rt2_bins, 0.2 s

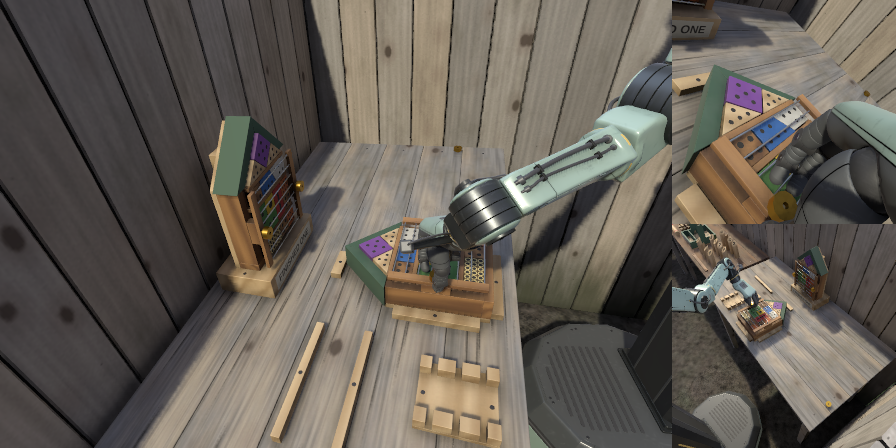R 624 208 109, 1 -1 -100, 15 -99 1, 35, tips 20 29 148, 31 83 150, 8 83 150, -13 48 79. Base. Camera 698 751 637, 15 -79 -59, -99 -11 -10

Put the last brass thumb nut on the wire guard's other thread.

0 126 127 137 129 132 126 177 128 128 128 128 128 128 128 128 128 128 128 128 128 128 128
